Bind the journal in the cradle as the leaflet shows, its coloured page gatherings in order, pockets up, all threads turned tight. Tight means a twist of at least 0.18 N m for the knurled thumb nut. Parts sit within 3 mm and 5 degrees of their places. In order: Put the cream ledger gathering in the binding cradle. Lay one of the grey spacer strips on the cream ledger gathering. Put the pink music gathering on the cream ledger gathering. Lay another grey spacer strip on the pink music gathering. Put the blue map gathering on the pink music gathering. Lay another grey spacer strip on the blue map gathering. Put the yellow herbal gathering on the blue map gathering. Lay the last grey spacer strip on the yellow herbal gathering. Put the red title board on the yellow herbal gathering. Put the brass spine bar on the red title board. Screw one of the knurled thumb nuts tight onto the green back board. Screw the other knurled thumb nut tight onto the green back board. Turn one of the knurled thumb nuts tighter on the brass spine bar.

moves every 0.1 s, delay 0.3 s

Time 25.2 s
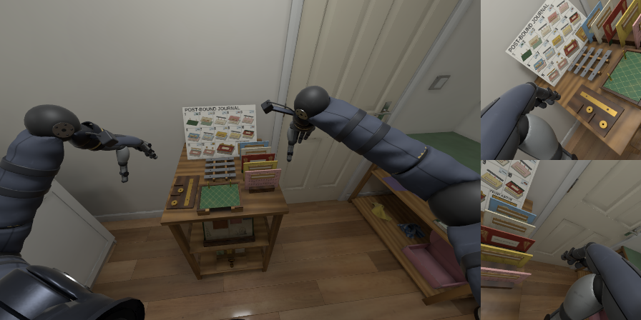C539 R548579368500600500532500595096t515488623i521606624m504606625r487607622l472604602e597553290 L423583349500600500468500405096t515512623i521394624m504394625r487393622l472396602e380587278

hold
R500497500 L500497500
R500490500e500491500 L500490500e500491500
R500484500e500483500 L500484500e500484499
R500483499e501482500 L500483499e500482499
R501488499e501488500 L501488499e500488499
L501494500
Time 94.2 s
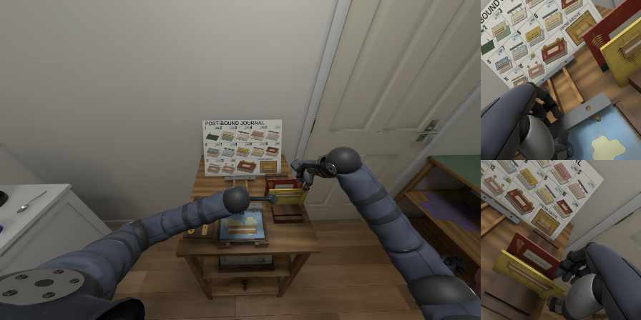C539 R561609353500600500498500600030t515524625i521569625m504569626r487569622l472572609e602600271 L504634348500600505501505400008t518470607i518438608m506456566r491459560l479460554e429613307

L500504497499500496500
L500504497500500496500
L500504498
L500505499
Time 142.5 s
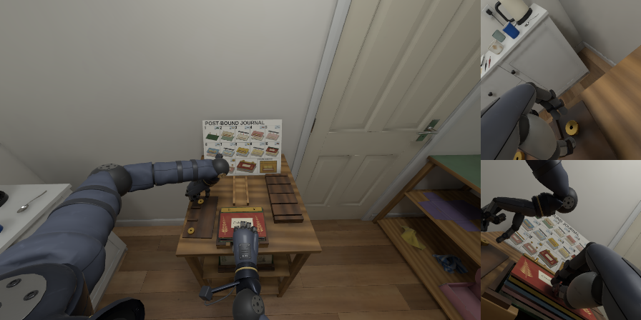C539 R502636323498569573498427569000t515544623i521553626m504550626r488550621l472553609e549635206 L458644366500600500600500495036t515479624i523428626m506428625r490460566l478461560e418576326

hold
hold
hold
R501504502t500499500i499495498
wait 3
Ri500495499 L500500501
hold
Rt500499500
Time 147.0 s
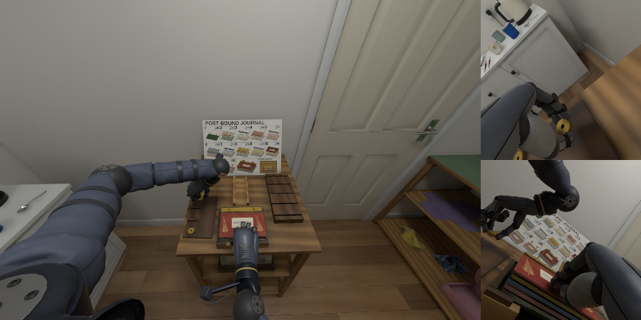C539 R503637323498569573498427569000t514548622i522553626m504551626r488551621l472553609e549635205 L460641365500600500600500493017t515470624i525440625m505437625r490460560l479461554e418576326

Rt500495501 L547484486499507500500r500499499l500499499e539472514
Ri500497499 L549491485500507500500e545473512
L550497484500507500500e550474508
Rt500496501 L550500483499507500500r499499499l500499499e552475504
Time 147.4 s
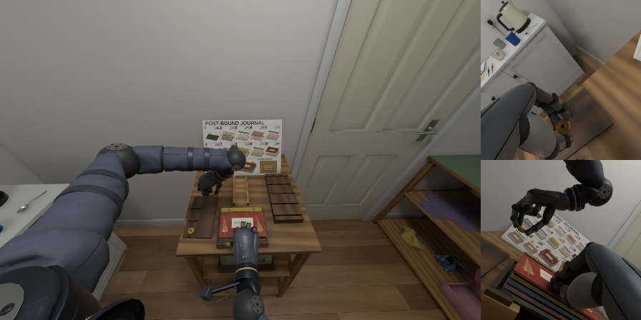C539 R503637323498569573498427569000t514547621i522553626m503551625r488551621l472553609e549635205 L476628360500600500599500486017t515470624i525440625m505437625r490459557l478460552e428562332

Rt500498500i500497499m501498499 L551501484499507500500e555477500
L547502485500507500500e548488497
Rm500498499 L542503487500506499500e541497495
L529504490500504499500e527504496
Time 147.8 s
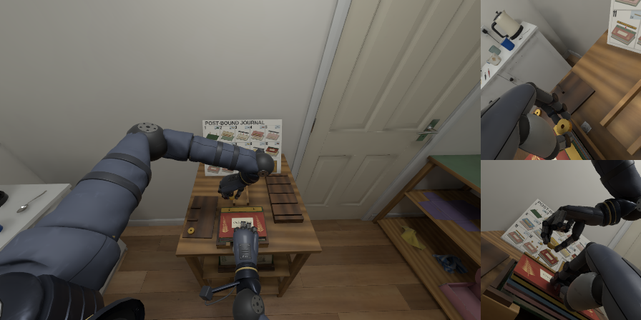C539 R503637323498569572498427569000t514547621i523552626m503551625r488551621l472553609e549635205 L498626353500600500597500475017t515470624i525440625m505437625r490458556l478459551e450550336

Ri500499500 L516503495e513506498
L506503499500501499500e505502499
Rt499497501 Le501501500
Rt500498501i499496499m501498500r500496500l500498500 L500500500
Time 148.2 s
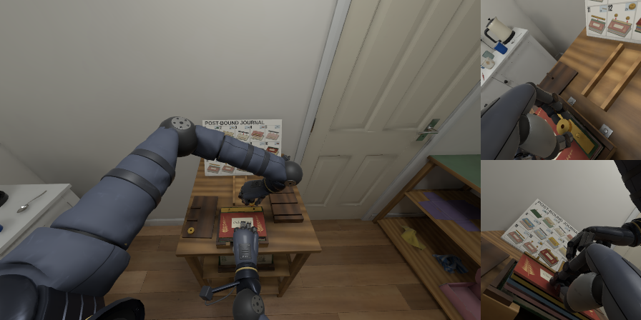C539 R502637323498569572498428569000t514547620i523551626m503550625r488551621l472553609e549635205 L515627347500600500594500467017t515470624i525440625m505437625r490458556l478458551e467548334

Ri498497499r500500501
Rt501499501i498495498m501497499r500497500
Rl500497500
Rt501500501
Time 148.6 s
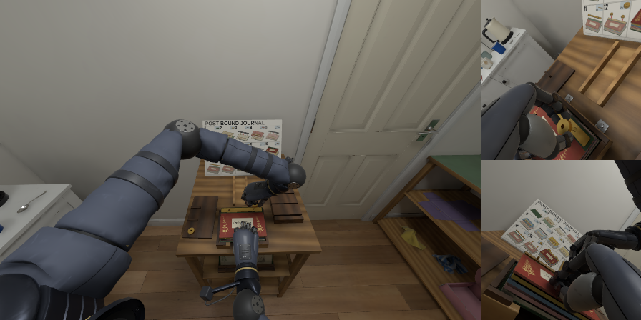C539 R503637323498569572498428569000t514547620i524552626m503550625r488550621l472553609e549635205 L517628346500600500594500466017t515470624i525440625m505437625r490458556l478458551e469549334

Ri499494498 L500501501
Rt501500501i498494498 L500504501
Rt501500501 L500506501
Ri498493498 L500507502500500501500
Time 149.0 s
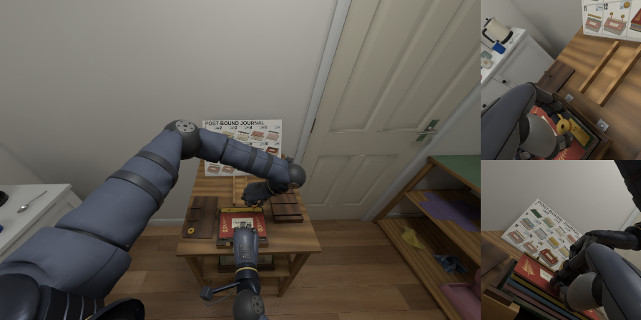C539 R503637323498569572498428569000t514547620i523552626m504550626r488547622l472549609e549635205 L517628346500600500594500466017t515470624i525440625m505437625r490458556l478458551e469549334

Rt502500501 L500507501
Ri499494497m500498498r500504500l500504500 L500507501t503481494i497510497r500499500
L500506501
L500504501
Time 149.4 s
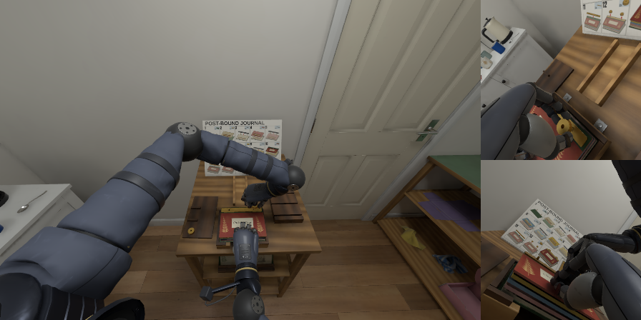C539 R503637323498569572498428569000t514547621i522552626m504551626r488547621l472549609e549635205 L517631347500600500594500466017t515470624i525440625m505437625r490458556l478458551e469551334

Rt502500501 L500503501
L500504500
L500504500
L500503500
